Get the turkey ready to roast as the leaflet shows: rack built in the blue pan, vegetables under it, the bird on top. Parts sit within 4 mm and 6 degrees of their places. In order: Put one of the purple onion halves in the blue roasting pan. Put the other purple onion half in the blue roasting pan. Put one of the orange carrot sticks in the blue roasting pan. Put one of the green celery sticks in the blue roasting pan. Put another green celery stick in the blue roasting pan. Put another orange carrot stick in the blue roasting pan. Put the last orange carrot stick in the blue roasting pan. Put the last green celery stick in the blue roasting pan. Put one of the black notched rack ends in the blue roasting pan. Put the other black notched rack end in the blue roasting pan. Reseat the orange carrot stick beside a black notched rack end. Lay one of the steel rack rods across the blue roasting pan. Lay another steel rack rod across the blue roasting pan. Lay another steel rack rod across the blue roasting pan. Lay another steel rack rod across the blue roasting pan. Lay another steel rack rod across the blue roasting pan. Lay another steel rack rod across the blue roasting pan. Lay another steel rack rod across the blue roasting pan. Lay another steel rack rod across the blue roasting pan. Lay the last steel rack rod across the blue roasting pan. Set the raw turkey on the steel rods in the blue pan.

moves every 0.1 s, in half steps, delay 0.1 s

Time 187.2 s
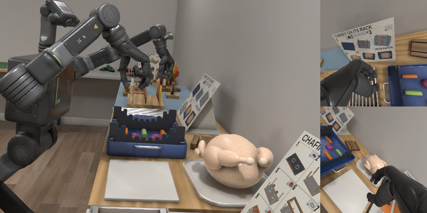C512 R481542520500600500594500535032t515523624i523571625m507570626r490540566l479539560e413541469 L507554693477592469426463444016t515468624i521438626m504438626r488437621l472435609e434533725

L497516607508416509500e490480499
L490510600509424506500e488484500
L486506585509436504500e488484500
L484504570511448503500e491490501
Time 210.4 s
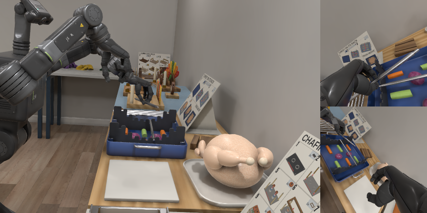C512 R463542543500600500588500548032t515523624i523571625m507570626r490540566l479539560e403541483 L487583655525597503408525469007t515464624i521442625m504442625r487443621l472445609e415521713

L503504412511532491500e531496451
L502516419509528492500e534508452
L504536430508522493500e537518452
L503558442504514495500e539532453
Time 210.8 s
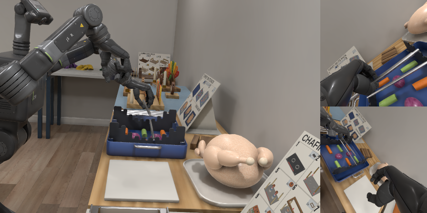C512 R463542543500600500588500548032t515523624i523571625m507570626r490540566l479539560e403541483 L489584637532595505406532493007t515464624i521442625m504442625r487443621l472445609e422520703

L500564461e535536460
L500552477499502498500e524530474
L500528488
L498512497
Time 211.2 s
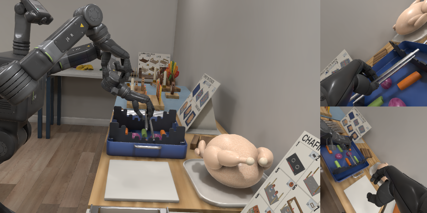C512 R463542543500600500588500548032t515523624i523571625m507570626r490540566l479539560e403541483 L490596627534594505406534500007t515464624i521442625m504442625r487443621l472445609e428526695

hold
hold
hold
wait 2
L498498504
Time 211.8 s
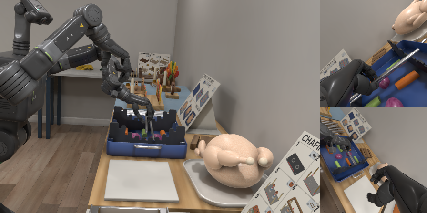C512 R463542543500600500588500548032t515523624i523571625m507570626r490540566l479539560e403541483 L490598626534594504406534500007t515464624i521442625m504442625r487443621l472445609e429528694

L496498505
hold
hold
hold
L499500505500496500500
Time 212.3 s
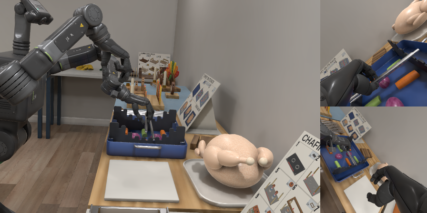C512 R463542543500600500588500548032t515523624i523571625m507570626r490540566l479539560e403541483 L490598627534594504406534500007t515464624i521442625m504442625r487443621l472445609e429528694

L498506508503494501500
L497514507505494501500
L498520504507498500500
L498524501
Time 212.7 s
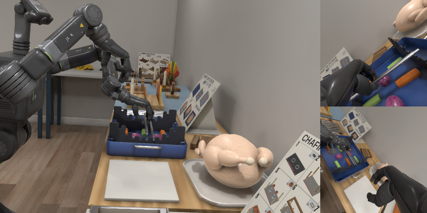C512 R463542543500600500588500548032t515523624i523571625m507570626r490540566l479539560e403541483 L490600628533594508406534497007t515464624i521442625m504442625r487444621l472445609e430528693

L498522501t499486495r501500500
L499516498502500499500
L498508497
L496506498497500499500
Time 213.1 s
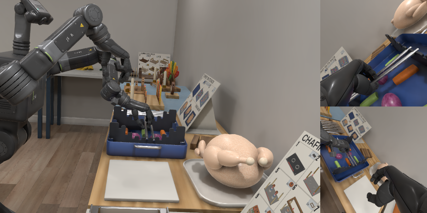C512 R463542543500600500588500548032t515523624i523571625m507570626r490540566l479539560e403541483 L490605627534594510406534498007t515464624i521442625m504442625r488443621l472445609e431531691

L497506502493500500500
L499508505493500500500
L499506505493500500500t500489497i499506498m500503499e499504505
L498502504t500496499i500502499m500501499
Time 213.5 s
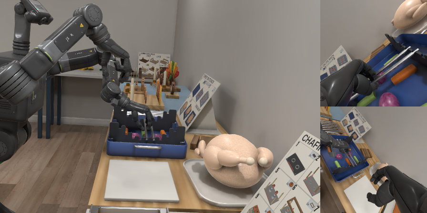C512 R463542543500600500588500548032t515523624i523571625m507570626r490540566l479539560e403541483 L490607627534594506406534497007t515464624i521442625m504442625r488443621l472445609e432533692

Lt500501500i500499500m500499500r500499500l500499500
Lt500501500i500499500r500498500l500498500
Lt500502500i500498500m500498500r500497500l500497500
Lt500502500i500498500m500497500r500497500l500497500
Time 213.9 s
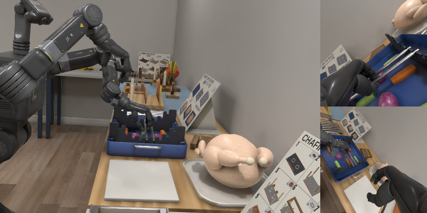C512 R463542543500600500588500548032t515523624i523571625m507570626r490540566l479539560e403541483 L490607627534594505406534497011t515466625i521440626m504441625r488442621l472444609e432533693

Lt500502500i500497500l500497500
Lt500502500i500498500r500498500l500496500
Li500499500l500494500
L498490501r499498500
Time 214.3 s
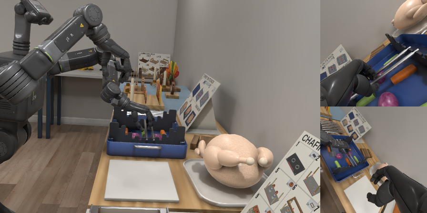C512 R463542543500600500588500548032t515523624i523571625m507570626r490540566l479539560e403541483 L490607628534594505406534497016t515468625i521438625m504438625r488439621l472439609e432533693

L498478501
L499456503
L499438505
L496424516498494501500e477454516
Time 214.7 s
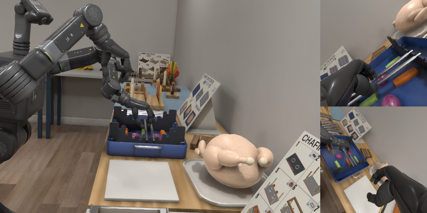C512 R463542543500600500588500548032t515523624i523571625m507570626r490540566l479539560e403541483 L490601628534594505406534497016t515468625i521438625m504438625r487437621l472435609e431531693

L495422531495488503500e471452522
L495432554491478505500e468462536
L494448576489470509500e465474547
L493466593487466510500e465488554
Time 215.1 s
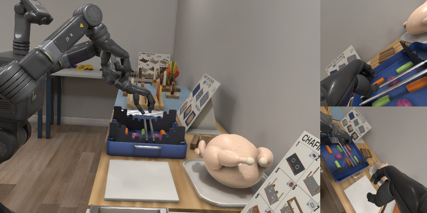C512 R462542543500600500588500548032t515523624i523571625m507570626r490540566l479539560e403541483 L489587635531595504406531485016t515469625i521438625m504438625r487437621l472435609e425522699

L491484601486464511500e464498557
L492494603487464510500e464504557
L491496606487464510500e463508555
L490496604487464510500e462510553
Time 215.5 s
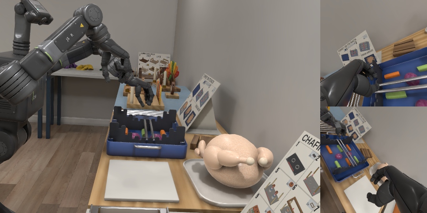C512 R463542543500600500588500548032t515523624i523571625m507570626r490540566l479539560e403541483 L488584656523597502412521459016t515469625i521438625m504438625r487437621l472435609e417521710

L490496604487464510500e462510549
L491498606487464510500e461512547
L492498603487464510500e463514543
L491498606487462510500e466514537
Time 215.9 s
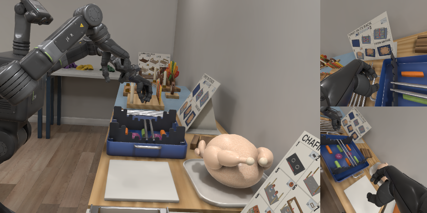C512 R463542543500600500588500548032t515523624i523571625m507570626r490540566l479539560e403541483 L486584677516599497424510436016t515469625i521438625m504438625r487437621l472435609e409524721

L491498606487462510500e465514535
L490498604487464510500e466514532
L490498604487464510500e466512530
L490498604487464510500
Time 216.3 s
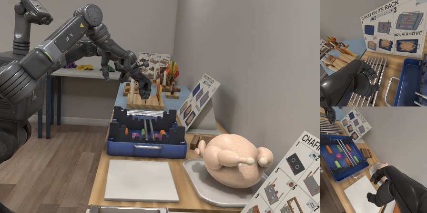C512 R463542543500600500588500548032t515523624i523571625m507570626r490540566l479539560e403541483 L484584698510599491443498418016t515469625i521438625m504438625r487437621l472435609e402527729

L490498604487464510500
L491498606487462510500
L490500604486464508500
L492508598486464508500e492508507
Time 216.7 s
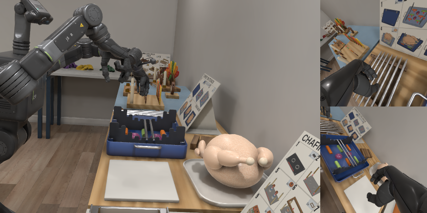C512 R463542543500600500588500548032t515523624i523571625m507570626r490540566l479539560e403541483 L482584720507598483467486407016t515469625i521438625m504438625r487437621l472435609e397530733

L491520594487464510500
L493540581487464510500
L493560570487464510500
L493572562487464510500
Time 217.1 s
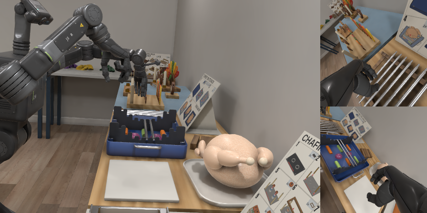C512 R462542543500600500588500548032t515523624i523571625m507570626r490540566l479539560e403541483 L481590738505597475493475403016t515469625i521438625m504438625r487437621l472435609e397533734

L494570555489468509500
L494554541492476507500
L495534526495484503500
L497514511498492501500
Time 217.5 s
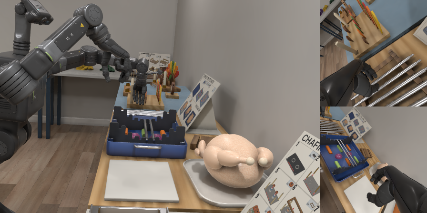C512 R463542544500600500588500548032t515523624i523571625m507570626r490540566l479539560e403541483 L480604748505595468515468406016t515469625i521438625m504438625r487437621l472435609e402540733

hold
hold
hold
hold
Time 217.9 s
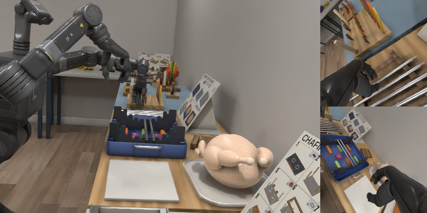C512 R463542543500600500588500548032t515523624i523571625m507570626r490540566l479539560e403541483 L480605749505595468517468407016t515469625i521438625m504438625r487437621l472435609e403541733

hold
hold
L498498497
hold
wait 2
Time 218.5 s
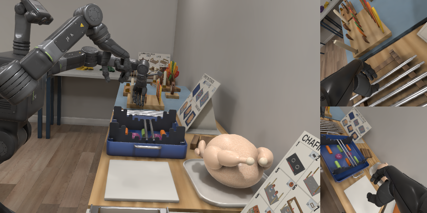C512 R463542543500600500588500548032t515523624i523571625m507570626r490540566l479539560e403541483 L480605748505595468517468407016t515469625i521438625m504438625r487437621l472435609e403541732

L497504499
L496512498
L496524498500498500500e502502499
L499530498
L499532498
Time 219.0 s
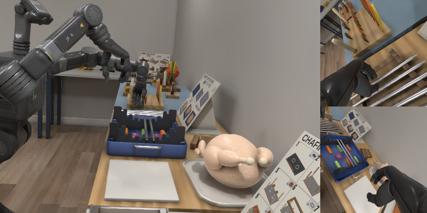C512 R463542543500600500588500548032t515523624i523571625m507570626r490540566l479539560e403541483 L480608748505595468517468407016t515469625i521438625m504438625r487437621l472435609e403542733

L497530499
L497522499
L497512499
L497504499
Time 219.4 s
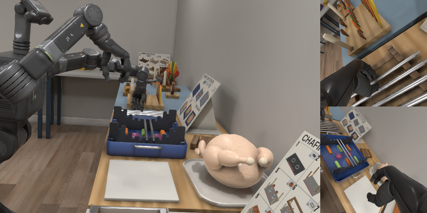C512 R463542543500600500588500548032t515523624i523571625m507570626r490540566l479539560e403541483 L480614748506595468518468407016t515468625i521438625m504438625r487437621l472435609e404544732

hold
hold
Lt500494500i500505500m500505500r500505500l500505500
hold
Lt500494500i500506500m500505500r500505500l500505500
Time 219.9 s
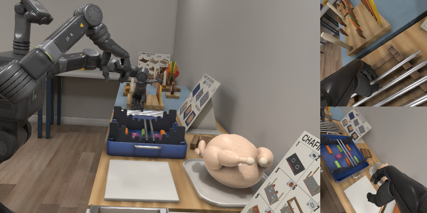C512 R463542543500600500588500548032t515523624i523571625m507570626r490540566l479539560e403541483 L480615748506595468518468407014t515468625i521438626m504439625r487438621l472436609e404544732

Lt500498499i500501499m500501499r500506500l500506500
Lt501493498i500504499m500502499
Lt502487495i500506497m500503498r501502499
Lt502483494i500508497m500504498r501503499
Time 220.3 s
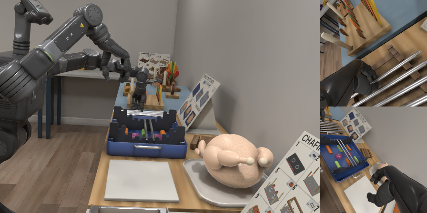C512 R463542544500600500588500548032t515523624i523571625m507570626r490540566l479539560e403541483 L480615748506595468518468407009t515466625i521441625m504441625r487443622l472444609e404544732

hold
L499494498t501485495r500503499
L499488498
L499472498r500504498
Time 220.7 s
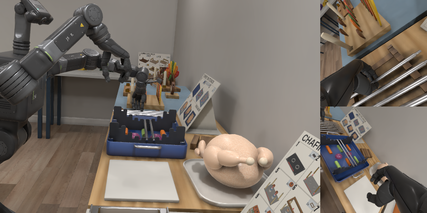C512 R463542543500600500588500548032t515523624i523571625m507570626r490540566l479539560e403541483 L480615748505595468517468407007t515464624i521442625m504441625r487442622l472445609e404544732

L497450499i499507498
L499428494501502497500
L498416485502506496500i499508497r501501500
L498420466505514497500e484460500
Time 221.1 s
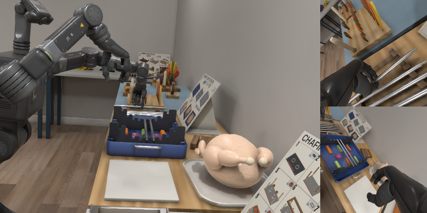C512 R463542544500600500588500548032t515523624i523571625m507570626r490540566l479539560e403541483 L480607748506595468517468407007t516464624i521441626m504442625r487444621l472445609e402541733

L499434444509524495500
L501446429512530493500
L500454423513534490500
L499458421513536490500
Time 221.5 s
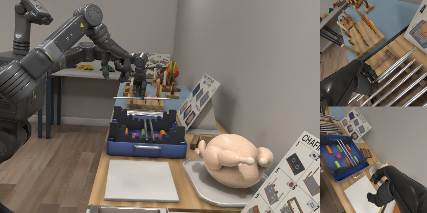C512 R463542543500600500588500548032t515523624i523571625m507570626r490540566l479539560e403541483 L480593738505596473501473404007t516463624i521441625m504442625r488443622l472445609e399534734

L500458418513536490500
L500462418513534490500e497478495
L499470417511534491500e499480494
L498480412511536491500e504480491
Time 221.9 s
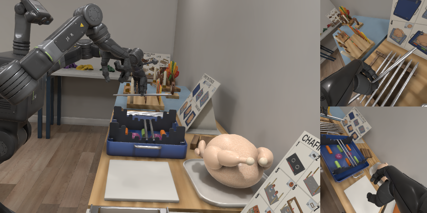C512 R463542543500600500588500548032t515523624i523571625m507570626r490540566l479539560e403541483 L481585722507598481475483405007t516463624i521441625m504442625r488443622l472445609e396531734

L500490411514536492500
L500494411513536490500
L499498409513536490500t499486495m501503499r500502499
L497498410513536490500
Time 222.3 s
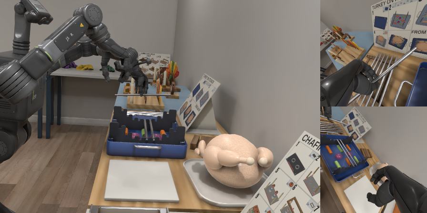C512 R463542543500600500588500548032t515523624i523571625m507570626r490540566l479539560e403541483 L481583704509599488451494413007t516463624i521441625m504442625r488443622l472445609e398527731

L498496412513536490500e523484477
L498498412511536491500e524482474
L498498412513534490500e526480470
L499498409513536490500
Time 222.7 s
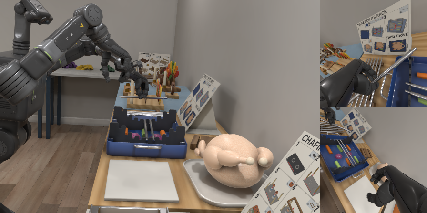C512 R463542543500600500588500548032t515523624i523571625m507570626r490540566l479539560e403541483 L481583686514599495431506428007t515464624i521441625m505442625r488444621l472445609e403525727

L500496411513536490500
L499498414513534490500
L497498413513534490500e531488463
L497498413511536491500e531486455
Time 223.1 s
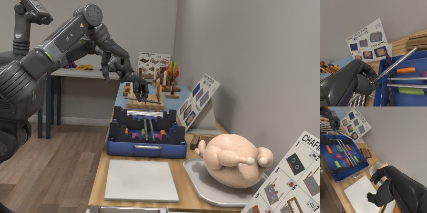C512 R463542543500600500588500548032t515523624i523571625m507570626r490540566l479539560e403541483 L482583667520598500416517449007t515464624i521441625m505442625r488444621l472445609e409522720

L498498412511536491500e531490458
L498498412513536490500e531490455
L497498413513536490500e530492454
L497504418513534490500e529494452
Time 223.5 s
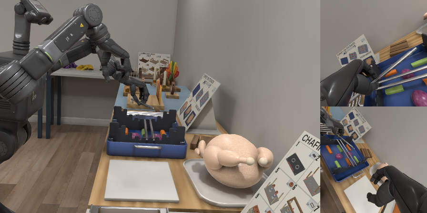C512 R463542543500600500588500548032t515523624i523571625m507570626r490540566l479539560e403541483 L482583649527596503407527474007t515464624i521441625m505442625r488444621l472445609e416520711

L498518424509528492500e532504453
L500536434506522494500
L499558444504514495500
L499566463
